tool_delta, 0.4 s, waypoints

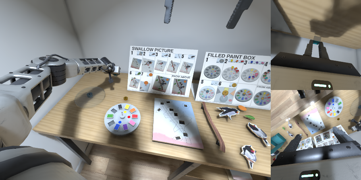R 127 35 257, 0 100 0, -91 0 42, 110. L -153 446 683, 9 74 66, -99 0 14, 21. Base. Head 25 42. Camera 509, 0 67 74, 100 0 0

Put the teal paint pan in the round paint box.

R500500500 L526489433471502465479 B500500500
